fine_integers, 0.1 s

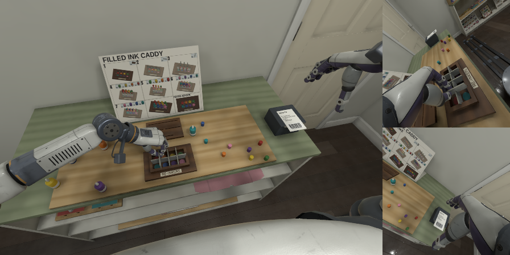R 386 -432 1146, 0 0 -100, 100 0 0, 96, tips 15 -12 123, 21 106 124, 4 106 125, -13 107 122, -28 104 102. L 460 35 868, -2 -7 -100, -8 99 -7, 0, tips 15 -39 124, 23 -52 126, 6 -54 125, -10 -43 56, -22 -42 51. Base. Camera 123 -16 1449, 59 -13 -80, -22 -98 0
38595,-43215,114572,-22210,-22216,-2,9600,1496,-1196,12309,2111,10564,12424,395,10618,12530,-1254,10668,12163,-2814,10436,10223,46029,3512,86807,1311,-31183,1055,0,1498,-3917,12391,2347,-5224,12557,608,-5436,12491,-1016,-4268,5595,-2191,-4173,5058,0,0,0

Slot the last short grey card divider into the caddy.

38590,-43215,114571,-22210,-22215,-3,9600,1493,-1193,12310,2112,10562,12425,393,10616,12531,-1256,10666,12164,-2815,10434,10224,46046,3486,86621,1305,-31185,1051,0,1662,-4703,12130,2289,-4774,12374,591,-5187,12375,-1027,-4289,5570,-2152,-4174,5054,0,-5,0
